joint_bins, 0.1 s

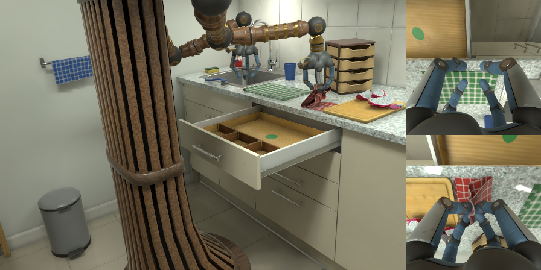R joints -59 69 88 95 -64 -87 -80, 732 -100 995, 13 0 -99, 70 71 9, 8, tips 0 -16 174, 10 0 171, 2 12 172, -11 -2 172. L joints 57 51 -73 109 55 -115 -8, 638 315 1028, 0 0 -100, -71 71 0, 50, tips 0 35 179, 35 0 179, 0 -35 179, -34 0 179. Torso joints 454. Base. Camera -528 -1169 1413, 47 81 -35, 84 -53 -8

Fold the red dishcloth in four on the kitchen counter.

123 130 129 133 129 131 127 0 128 128 128 128 128 128 128 128 128 128 128 128 128 128 128 128 128 128 128 65 128 128 128 128 128 128 128 128 128 128 128 128 128 128 128 128
